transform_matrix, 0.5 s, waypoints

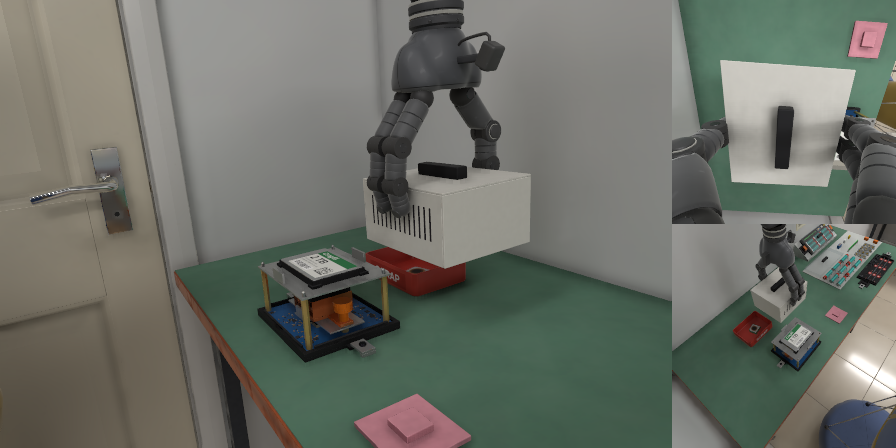R 688 22 166, 1 0 -100, -99 -12 -1, 123, tips 0 -74 177, 15 72 178, -15 72 178. Camera 363 -451 277, 35 90 -25, 92 -38 -8
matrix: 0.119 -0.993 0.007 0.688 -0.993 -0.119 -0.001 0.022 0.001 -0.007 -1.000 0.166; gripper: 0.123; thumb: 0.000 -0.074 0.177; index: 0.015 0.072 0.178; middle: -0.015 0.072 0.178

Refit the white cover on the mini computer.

matrix: 0.120 -0.993 -0.002 0.544 -0.993 -0.120 0.000 0.082 0.000 0.002 -1.000 0.159; gripper: 0.108; thumb: 0.000 -0.029 0.175; index: 0.015 0.035 0.178; middle: -0.015 0.034 0.178
